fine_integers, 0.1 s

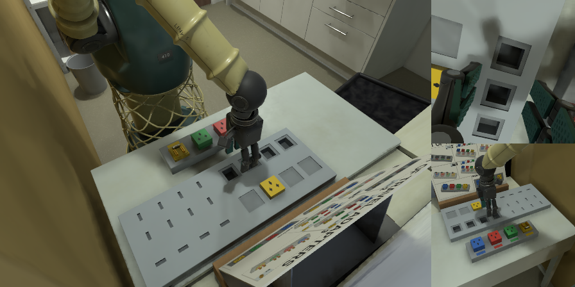R 708 -27 94, -2 0 -100, -100 4 2, 64. Camera 1063 -315 705, -55 32 -77, 55 84 -4
70810,-2711,9379,21696,-22507,-135,6367

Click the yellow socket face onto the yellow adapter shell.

75534,-1204,9256,21753,-22543,-60,6367
